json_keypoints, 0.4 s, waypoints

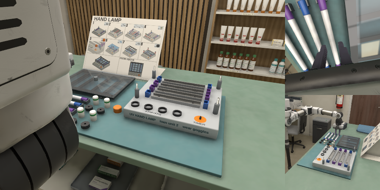R 664 346 61, 0 0 -100, 100 -1 0, 29. Base. Camera 145 -184 394, 82 32 -48, 36 -93 1
{"arm": {"points": [663.9, 345.4, 181.2, 639.4, 345.9, 61.2, 688.2, 345.2, 61.1]}, "base": [0.0, 0.0, 0.000]}

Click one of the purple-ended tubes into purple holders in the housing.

{"arm": {"points": [664.1, 343.1, 151.1, 639.6, 343.4, 31.1, 688.5, 343.1, 31.1]}, "base": [0.0, 0.1, 0.000]}
